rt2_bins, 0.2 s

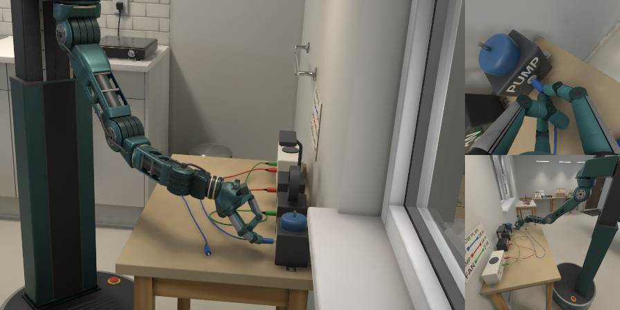R 760 126 806, 65 29 -70, -37 -69 -63, 16, tips 0 29 105, 9 5 149, -9 5 149. Base. Camera 1717 -823 1487, -71 62 -33, 65 76 5

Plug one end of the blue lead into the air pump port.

0 130 130 128 128 128 128 253 128 128 128 128 128 128 128 128 128 128 128 128
